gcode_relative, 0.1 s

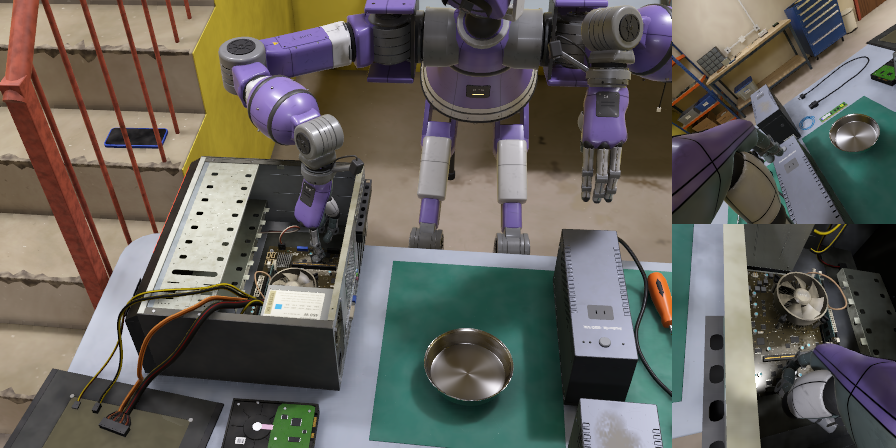R 463 -265 60, -38 32 -87, 67 -55 -50, 0, tips 32 78 94, 28 109 121, 6 40 64, -10 37 59. L 551 176 309, 0 0 -100, -100 0 0, 96, tips 15 12 123, 21 -106 124, 4 -106 125, -13 -107 122. Camera 1593 -17 1194, -70 -15 -70, -15 99 -7

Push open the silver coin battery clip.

T1 G91 G1 X0.2 Y2.2 Z-0.5
